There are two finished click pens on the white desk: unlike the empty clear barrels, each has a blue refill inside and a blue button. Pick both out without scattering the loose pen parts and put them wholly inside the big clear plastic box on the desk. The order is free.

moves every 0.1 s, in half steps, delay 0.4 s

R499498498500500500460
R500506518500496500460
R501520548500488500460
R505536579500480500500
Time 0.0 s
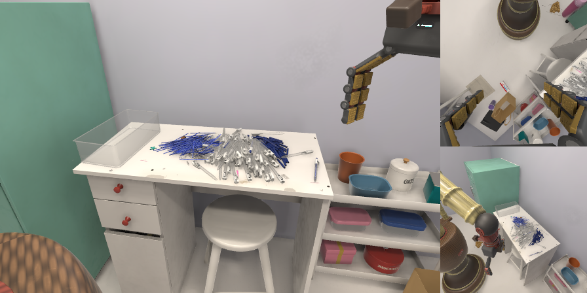C528 R570540339500600500443500582132e485422298

R507544596500476500500
R508546600502476499460
R505546600502476499460
R505546600503476497460
R505546600503476500460
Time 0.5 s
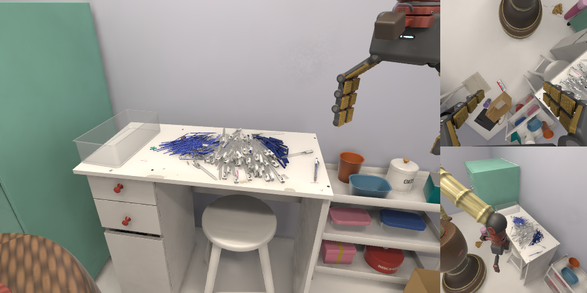C528 R571545349500600500436500576127e489425303

R506548599503476500460
R508550597503476500460
R508552597503476497467
R508552597503478497500
R505554594502478499500
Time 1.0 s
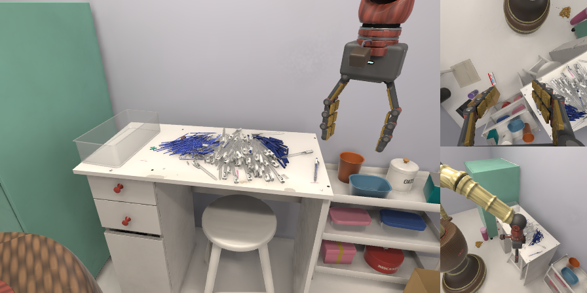C528 R573557375500600499421500562084e497437319

R507556593503478500500
R507560590503480500500
R506564586502482499500
R505560571503486497500
R503552554503490497500
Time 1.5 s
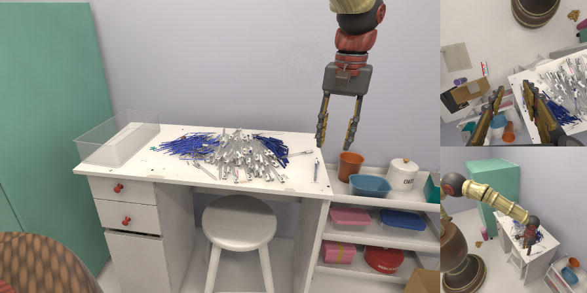C528 R575572400500600499411500545046e504454335

R503534532
R502514512
hold
hold
hold
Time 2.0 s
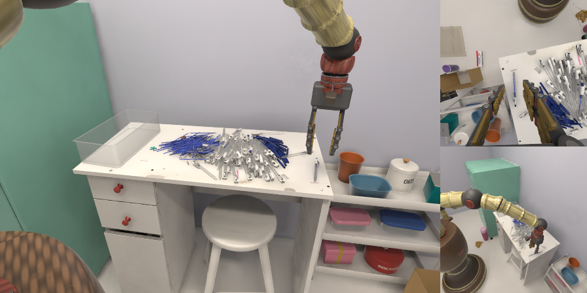C528 R576587419500600499406500533046e508475348

hold
hold
R499494496
hold
R499492496
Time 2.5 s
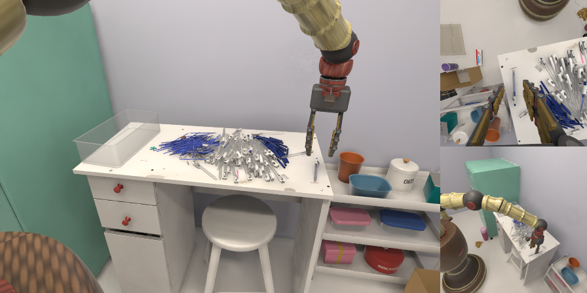C528 R577588420500600500406500533046e508478349

hold
hold
hold
R500526500500500500475
R500552503
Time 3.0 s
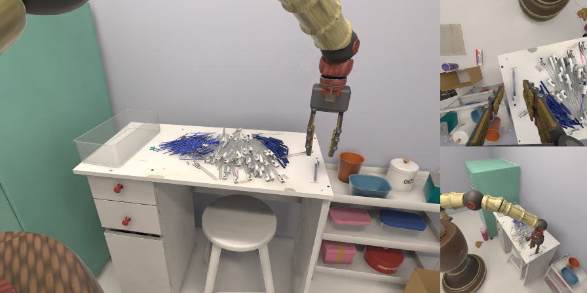C528 R577588419500600500406500533046e508478349

R498570504
R499560506
R498546501
R497536497503498500500
R499524496
R499518496
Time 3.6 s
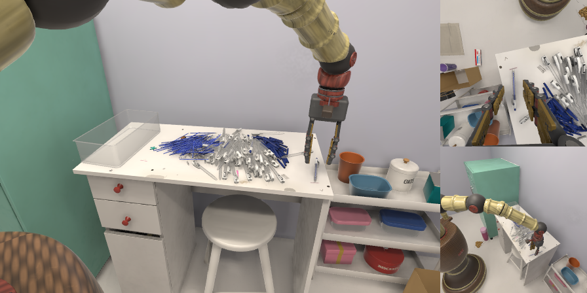C528 R577597420500600500406500533044e509484351

R499508498
R499500498
hold
R497498497500500500486
hold
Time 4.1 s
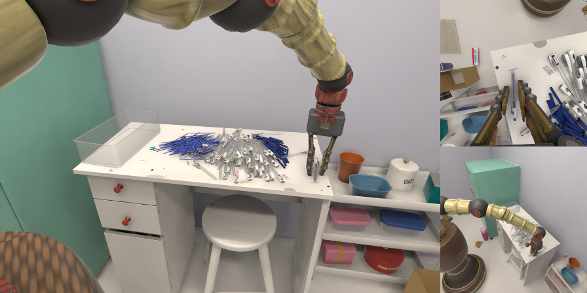C528 R577606421500600501405500532021e510491352

hold
hold
hold
hold
R500496497
hold
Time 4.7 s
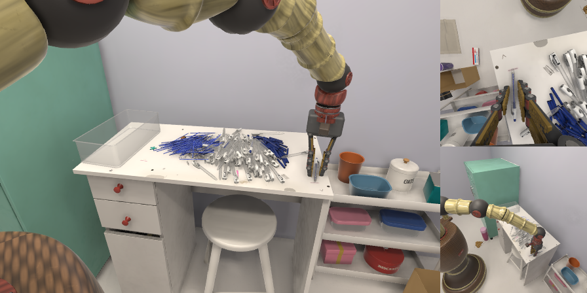C528 R577607421500600501405500532017e510491352

R500494497500500500497
R499484496
R497472497
R499456498
R499446498
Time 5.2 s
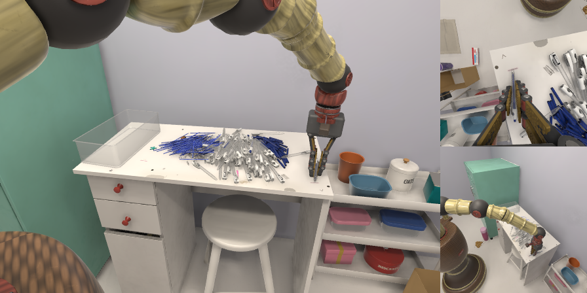C528 R577607421500600501405500532008e510492352

R500436497
R499436496
R499456496
hold
hold
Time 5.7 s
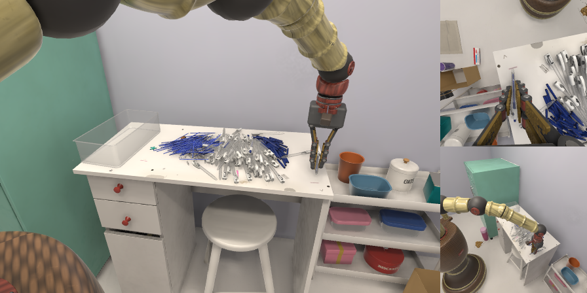C528 R577599421500600501405500532008e510487352

hold
R499494498
hold
hold
R497494497
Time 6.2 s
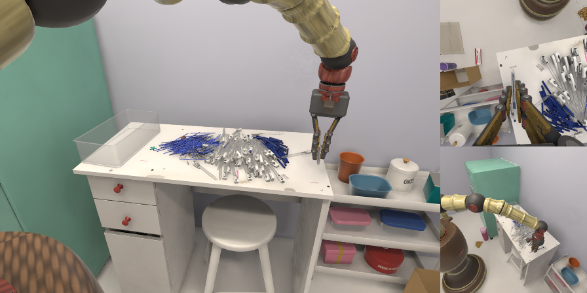C528 R577592421500600500405500532008e509482351

R497494497
hold
hold
R461484506
R423474517
R394464525500498497500
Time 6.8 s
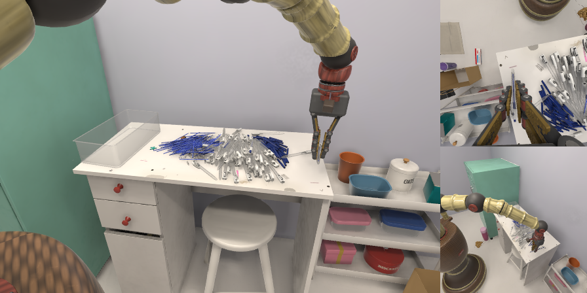C528 R577592421500600500405500532008e509481351

R390466524
R391468525499498498500
R393470524
R391470525
R388472525498498501500
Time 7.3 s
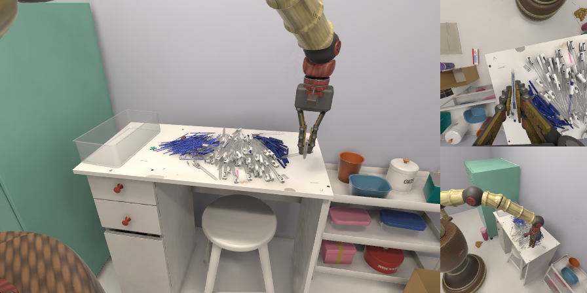C528 R565588424501600501405500532008e501473352

R390472526499498498500
R390474526
R390476526500498500500
R390478526
R390480526500498500500
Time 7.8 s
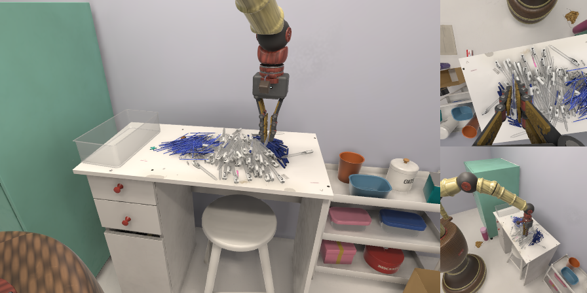C528 R537581432502600500405502531008e486460354

R390482526
R388484525
R388484525498498501500
R388486525
R388488528499498498500
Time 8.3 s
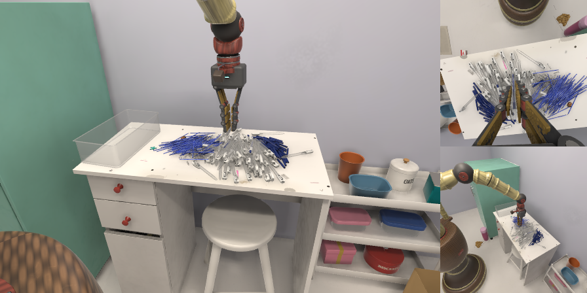C528 R509577439504600500404503529008e471453356

R388490528
R388492528
R390492526
R390494526500498500500
R388494528
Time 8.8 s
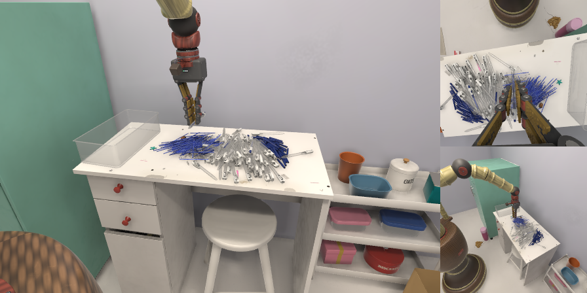C528 R481574446504600498404505528008e456451359

R387496526
R387494526500500500500
R388496525500498500500
R391506525
R398522524
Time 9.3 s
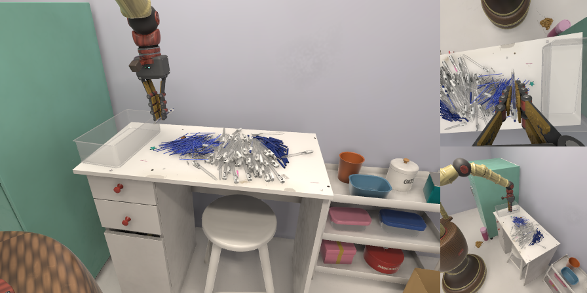C528 R453573454506600498404506527008e442453363

R417554519500500500500
R439580514
R468596506
R490594500
R502578496
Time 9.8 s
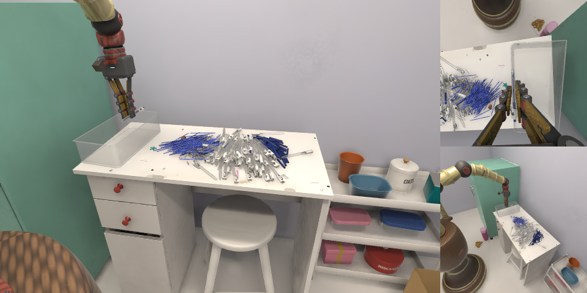C528 R426575461506600497404507526008e428459368

R502558496
R500538497
R499528496502500499513
hold
R500502497
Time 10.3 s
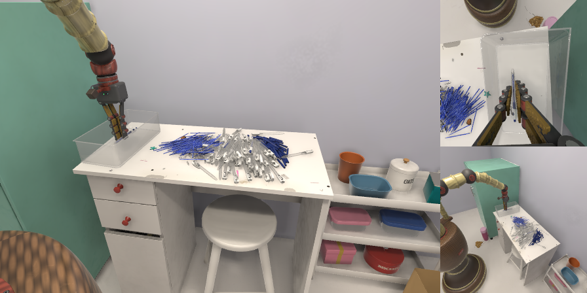C528 R417597464506600497404507526008e423474375

hold
hold
hold
hold
hold
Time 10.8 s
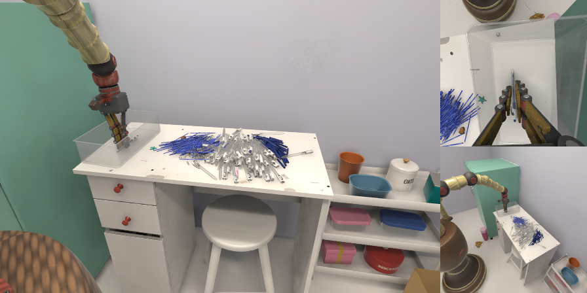C528 R417604464507600498404507526008e423478376

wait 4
R500496497
hold
hold
R500466497
R500432497
R502394499
R510384497
R536390496498498501500
